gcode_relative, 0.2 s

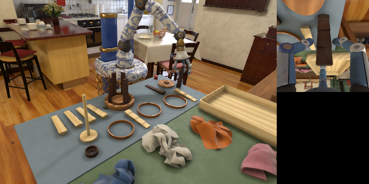R 512 168 128, 31 -2 -95, 51 84 15, 61, tips 0 -34 146, 30 17 146, -41 24 146. Base. Camera 1162 -840 598, -65 59 -49, 66 75 4

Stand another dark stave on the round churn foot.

G91 G1 X-6.2 Y1.0 Z-7.6 A0.2 B5.8 C-0.5 S60.8
